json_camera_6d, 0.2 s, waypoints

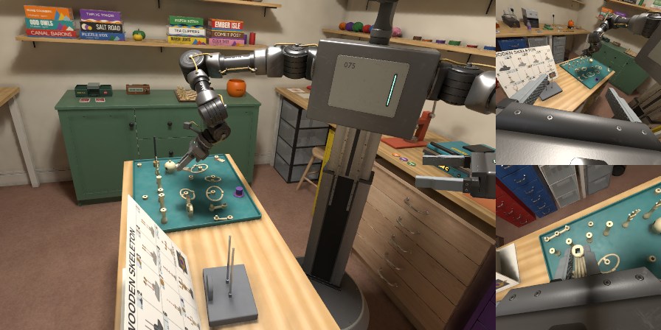R -256 2 1133, -72 66 23, -13 -45 88, 21. L 363 11 611, -82 -5 57, 55 -34 76, 110. Base. Camera 726, 8 -89 -45
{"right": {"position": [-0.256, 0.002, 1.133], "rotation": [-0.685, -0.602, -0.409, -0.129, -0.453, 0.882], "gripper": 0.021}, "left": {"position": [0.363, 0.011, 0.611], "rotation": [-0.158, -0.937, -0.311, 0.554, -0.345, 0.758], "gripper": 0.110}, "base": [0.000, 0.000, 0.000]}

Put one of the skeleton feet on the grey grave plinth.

{"right": {"position": [-0.247, 0.011, 1.112], "rotation": [-0.686, -0.599, -0.414, -0.133, -0.455, 0.880], "gripper": 0.012}, "left": {"position": [0.363, 0.010, 0.611], "rotation": [-0.159, -0.938, -0.308, 0.555, -0.344, 0.758], "gripper": 0.110}, "base": [0.000, 0.000, 0.000]}
